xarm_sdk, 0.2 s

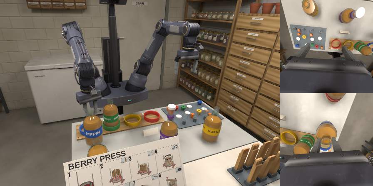R 486 -242 973, 0 0 -100, 30 -95 0, 37. L 483 300 1139, 0 0 -100, 0 -100 0, 110. Base. Camera 1269 -271 1447, -84 32 -43, 34 94 2
right.set_servo_cartesian([486.0, -241.8, 972.6, -180.0, -0.1, 17.7])
right.set_gripper_position(287)
left.set_servo_cartesian([483.4, 300.3, 1139.2, 180.0, 0.1, 0.0])
left.set_gripper_position(850)
base.move(0.0, 0.0, 0.0)

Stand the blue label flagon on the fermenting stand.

right.set_servo_cartesian([462.0, -245.2, 990.0, -180.0, 0.0, 8.7])
right.set_gripper_position(1)
left.set_servo_cartesian([483.4, 300.4, 1138.8, 179.9, 0.1, 0.0])
base.move(0.0, -0.1, 0.0)
